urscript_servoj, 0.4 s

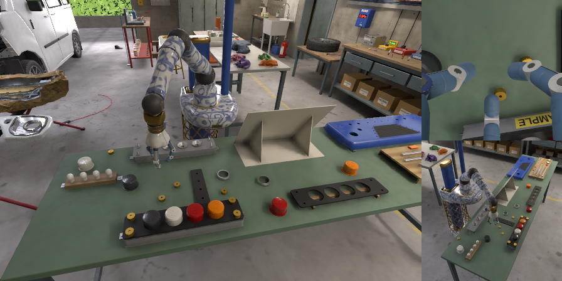R joints 36 44 11 80 -10 56 -68, 539 -269 112, 0 -1 -100, 70 71 0, 39, tips 0 -28 146, 24 14 146, -23 14 146. Torso joints 585. Base. Camera 1270 -218 700, -81 17 -57, 20 98 1
servoj([0.6335, 0.7741, 0.1957, 1.3949, -0.1698, 0.9847, -1.1915])
rq_move(185)
set_thumb([0.000, -0.028, 0.146])
set_index([0.024, 0.014, 0.146])
set_middle([-0.023, 0.014, 0.146])
set_torso([0.585])
set_base([0.000, 0.000, 0.0000])

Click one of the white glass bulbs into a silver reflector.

set_thumb([0.000, -0.027, 0.147])
set_middle([-0.023, 0.013, 0.147])
set_base([-0.020, -0.087, 0.0010])
